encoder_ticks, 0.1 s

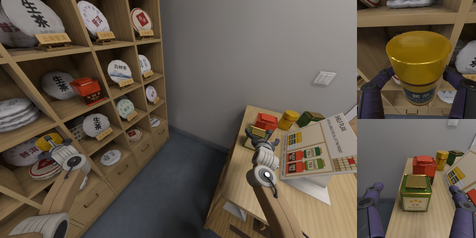R joints 12 4 -4 95 38 -31 84, 555 -447 1031, 82 -51 -26, -53 -85 0, 126, tips 0 -73 146, 0 72 147. L joints 22 14 5 74 51 -33 92, 493 642 1003, 45 82 -34, 87 -48 0, 75, tips 0 51 146, 0 -41 146. Torso joints 614. Base. Head 0 38. Camera 103 1 1496, 79 0 -62, 0 -100 0
2179,2095,2007,3128,2476,1699,3005,126,0,-73,146,0,72,147,2297,2205,2108,2885,2626,1677,3091,75,0,51,146,0,-41,146,614,0,0,2048,2049,2479

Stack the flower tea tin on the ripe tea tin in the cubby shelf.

2181,2096,2009,3122,2473,1702,3009,126,0,-73,146,0,72,147,2297,2204,2108,2886,2626,1677,3090,61,0,18,142,0,2,132,614,0,0,2048,2048,2479
